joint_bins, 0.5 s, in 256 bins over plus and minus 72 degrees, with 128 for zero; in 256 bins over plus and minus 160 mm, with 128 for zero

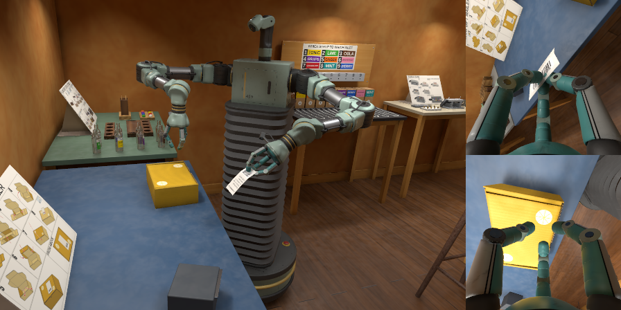R joints 94 56 -102 122 116 -100 -12, 418 -278 176, 2 -4 -100, -31 95 -4, 30, tips 0 -23 147, 20 11 147, -19 11 147. L joints 75 46 -87 96 92 -33 61, 621 108 199, 48 -66 -58, -87 -28 -41, 0, tips 0 9 145, 9 -4 145, -5 -2 145. Torso joints 425. Base. Camera 1680 352 660, -90 -27 -35, -30 95 5

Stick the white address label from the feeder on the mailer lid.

120 143 136 113 122 129 72 54 128 128 128 128 128 128 128 128 128 120 104 136 137 88 103 182 0 128 128 128 128 128 128 128 128 128 128 128 128 128
